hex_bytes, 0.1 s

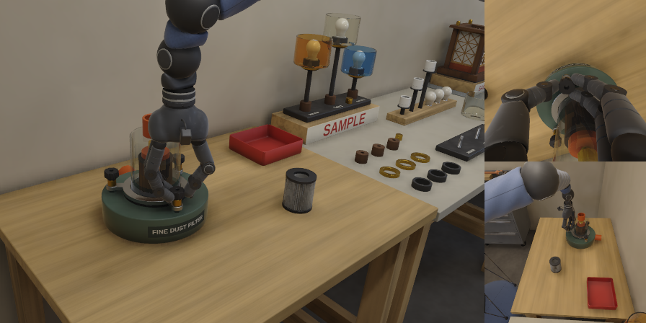R -95 455 817, 1 100 -1, -98 1 -22, 17, tips 0 -21 176, 15 19 177, -15 18 177. Camera 1345, 3 43 90, 100 -7 0

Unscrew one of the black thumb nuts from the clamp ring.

80080080080280169EFC5800800800800800800800800800
